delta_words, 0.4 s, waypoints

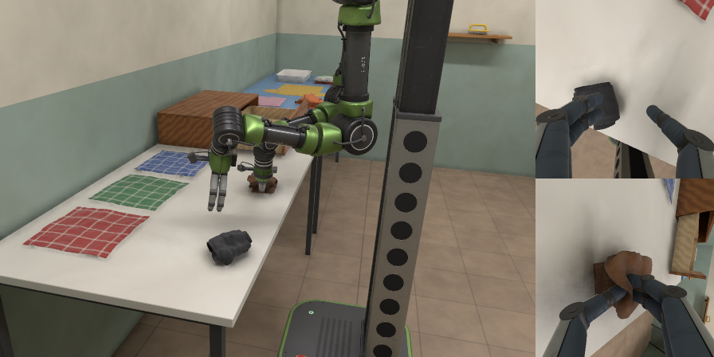R -6 598 1486, -5 63 77, -4 -77 63, 0, tips 0 -6 140, 12 10 146, -12 11 146. L -128 505 1108, -14 99 -2, -15 0 99, 59, tips 0 39 146, 12 -38 147, -12 -38 146. Base. Camera 642, 1 37 93, 100 -3 0

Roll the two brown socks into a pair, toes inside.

R near 1 tipnear 13 tipright 1 open 2t500492504i500503500m500502500 L right 0 open 1t500500500i500500500m500500500 B500500500
